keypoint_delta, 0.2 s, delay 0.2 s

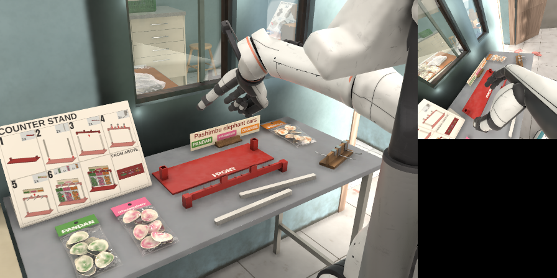R 23 382 1031, -63 67 38, 66 22 72, 99, tips 22 5 177, 33 123 178, 9 128 178, -14 57 94, -30 55 84. Base. Camera 722, 0 43 90, 100 1 0

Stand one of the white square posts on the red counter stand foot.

R509529525549542478476510451t500518500i500481500m500480500r500500500l500500500 B500500500
